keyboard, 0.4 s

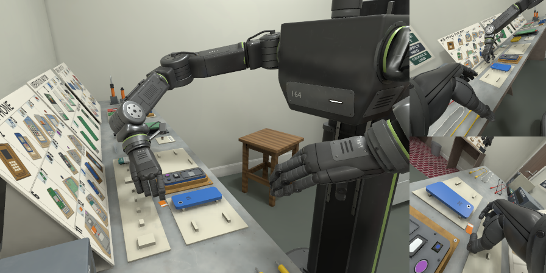R -115 336 538, 16 99 -4, 39 -10 -91, 23, tips 13 15 91, 14 64 92, 5 37 62, -9 34 55, -18 33 50. L 151 217 362, -13 91 40, 97 21 -14, 81, tips 13 10 103, 18 -89 104, 3 -90 105, -11 -90 102, -24 -88 86. Base. Camera 353, -1 34 94, 100 3 0

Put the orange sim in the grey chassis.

R> d1 f1 s1 i2 q4 x6 thumb 0 5 -2 index 1 -5 -1 middle 0 0 -1 ring 0 1 0
